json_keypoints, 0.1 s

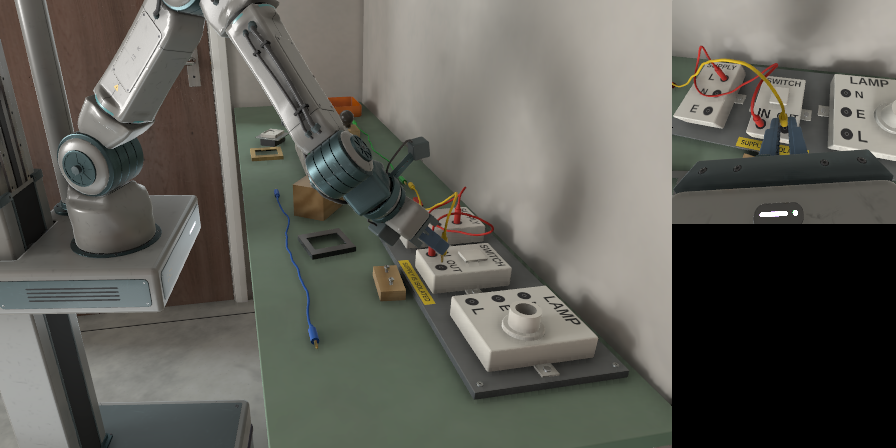R 631 -211 93, 67 30 -68, 41 -91 0, 11. Base. Camera 463 -960 482, 2 90 -43, 100 -2 -1
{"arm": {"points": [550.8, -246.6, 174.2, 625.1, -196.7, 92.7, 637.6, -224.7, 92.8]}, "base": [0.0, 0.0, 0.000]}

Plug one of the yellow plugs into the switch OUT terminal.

{"arm": {"points": [549.1, -247.3, 165.7, 626.3, -202.0, 85.2, 634.5, -220.3, 85.2]}}
